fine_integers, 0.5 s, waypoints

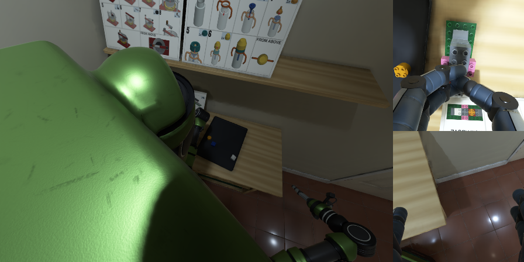R 598 -200 1055, 62 19 -76, 43 -89 13, 126, tips 0 -75 146, 12 74 147, -12 74 147. L 290 490 981, 0 0 -100, -63 78 0, 0, tips 0 -1 142, 12 1 143, -12 2 144. Base. Head 58 59. Camera 69 58 1805, 27 43 -86, 85 -53 0
59764,-20029,105458,-28285,-7103,-10715,12610,0,-7487,14558,1151,7365,14673,-1152,7365,14673,28988,48994,98134,-10522,29561,39,0,0,-95,14154,1151,65,14282,-1151,164,14406,0,0,0,10168,10335

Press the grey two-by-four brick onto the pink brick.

59711,-20076,105449,-28274,-7093,-10716,12610,0,-7483,14560,1151,7360,14675,-1151,7360,14675,27667,48471,95350,-10184,28625,508,43,0,-2042,12838,1151,1308,13610,-1151,1668,13491,12,0,-2,10163,10335
